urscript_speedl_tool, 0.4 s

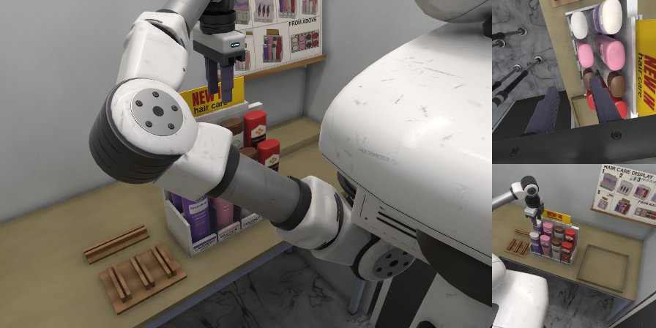R -52 278 659, -1 100 1, -59 -1 81, 40. Base. Camera 701, 0 57 82, 100 0 0

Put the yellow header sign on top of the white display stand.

speedl(in_tool([-0.002, -0.030, -0.001, 0.00, 0.00, 0.00]), a=5)
rq_move(161)
set_base([0.000, 0.000, 0.000])
